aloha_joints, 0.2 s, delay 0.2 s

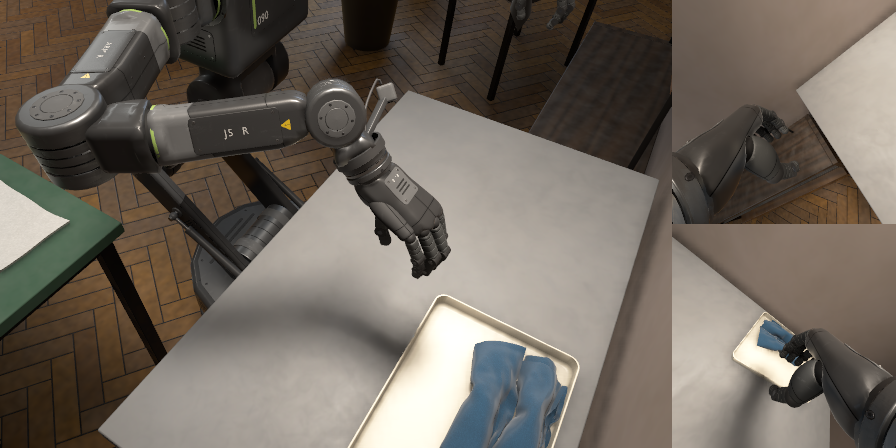R joints 96 71 -88 106 67 -65 42, 520 -357 206, 3 0 -100, 100 -4 3, 47, tips 15 16 124, 21 78 126, 4 78 125, -12 78 122, -27 80 110. L joints 63 52 -35 105 57 -93 30, 524 297 244, 0 0 -100, -100 7 0, 47, tips 15 -15 124, 21 -78 125, 4 -78 125, -13 -78 121, -28 -80 110. Torso joints 285. Base. Camera 640 -800 767, -30 58 -75, 88 48 1
[1.106, 0.900, -0.611, 1.835, 0.997, -1.617, 0.527, 0.49, 0.015, -0.015, 0.124, 0.021, -0.078, 0.125, 0.004, -0.078, 0.125, -0.013, -0.078, 0.121, -0.028, -0.080, 0.110, 1.675, 1.231, -1.531, 1.846, 1.178, -1.132, 0.737, 0.49, 0.015, 0.016, 0.124, 0.021, 0.078, 0.126, 0.004, 0.078, 0.125, -0.012, 0.078, 0.122, -0.027, 0.080, 0.110, 0.285, 0.000, 0.000, 0.000]

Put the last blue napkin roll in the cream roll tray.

[1.107, 0.899, -0.611, 1.835, 0.996, -1.617, 0.527, 0.50, 0.015, -0.016, 0.124, 0.021, -0.078, 0.125, 0.004, -0.079, 0.125, -0.012, -0.078, 0.121, -0.028, -0.080, 0.109, 1.707, 1.282, -1.497, 1.975, 1.197, -1.239, 0.814, 0.49, 0.015, 0.016, 0.124, 0.021, 0.078, 0.126, 0.004, 0.078, 0.125, -0.012, 0.078, 0.122, -0.027, 0.080, 0.109, 0.285, 0.000, 0.000, 0.000]
